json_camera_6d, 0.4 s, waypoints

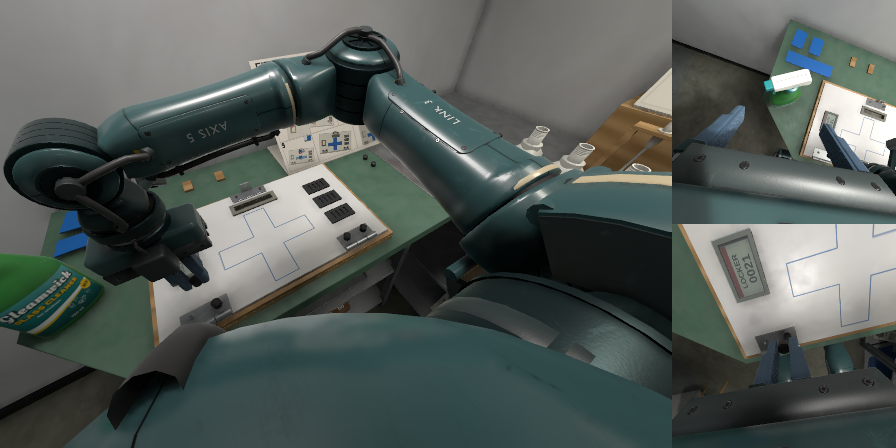R -223 85 350, 1 65 76, 86 -39 32, 15. L -448 9 135, -30 30 90, 78 -47 42, 105. Base. Head -31 49. Camera 418, 0 -65 -76
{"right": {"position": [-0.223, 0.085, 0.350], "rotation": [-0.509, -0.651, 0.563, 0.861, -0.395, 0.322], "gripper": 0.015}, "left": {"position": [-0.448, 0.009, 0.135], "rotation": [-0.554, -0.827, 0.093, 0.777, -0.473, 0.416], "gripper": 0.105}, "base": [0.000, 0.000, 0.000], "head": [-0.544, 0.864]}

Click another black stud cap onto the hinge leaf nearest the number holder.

{"right": {"position": [-0.255, 0.120, 0.354], "rotation": [-0.532, -0.642, 0.552, 0.846, -0.407, 0.343], "gripper": 0.000}, "left": {"position": [-0.448, 0.010, 0.135], "rotation": [-0.554, -0.827, 0.093, 0.777, -0.474, 0.415], "gripper": 0.105}, "base": [0.000, 0.000, 0.000], "head": [-0.543, 0.863]}
